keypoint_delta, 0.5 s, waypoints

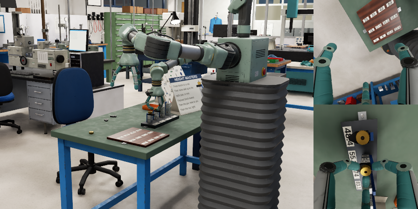R 3 509 2155, 0 100 0, -39 0 92, 32, tips 0 -24 132, 21 12 133, -20 12 132. L -128 278 1704, 0 100 0, 54 0 84, 142, tips 0 82 147, 71 -41 147, -71 -41 147. Base. Camera 582, 0 22 98, 100 -1 0

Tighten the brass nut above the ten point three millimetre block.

R501500505516500532482500470t500504500i494496500m505496500 L501500500498501500498499500 B500500499
